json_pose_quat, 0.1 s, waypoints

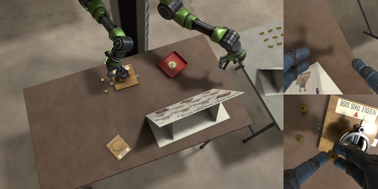R 445 94 122, 1 0 -100, -82 57 -1, 6, tips 0 -12 145, 12 12 147, -12 11 147. L 245 692 145, 0 0 -100, -1 100 0, 64, tips 0 41 145, 12 -40 147, -12 -41 147. Base. Camera 1036 419 1341, -38 -12 -92, -27 96 -1
{"right": {"position": [0.445, 0.094, 0.122], "rotation": [0.002, -0.463, 0.886, -0.002], "gripper": 0.006, "thumb": [0.000, -0.012, 0.145], "index": [0.012, 0.012, 0.147], "middle": [-0.012, 0.011, 0.147]}, "left": {"position": [0.245, 0.692, 0.145], "rotation": [0.000, 0.004, -1.000, 0.001], "gripper": 0.064, "thumb": [0.000, 0.041, 0.145], "index": [0.012, -0.040, 0.147], "middle": [-0.012, -0.041, 0.147]}, "base": [0.000, 0.000, 0.000]}

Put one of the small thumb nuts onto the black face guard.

{"right": {"position": [0.412, 0.151, 0.120], "rotation": [0.002, -0.459, 0.888, 0.000], "gripper": 0.000, "thumb": [0.000, -0.005, 0.143], "index": [0.012, 0.006, 0.145], "middle": [-0.012, 0.005, 0.145]}, "left": {"middle": [-0.012, -0.040, 0.147]}}
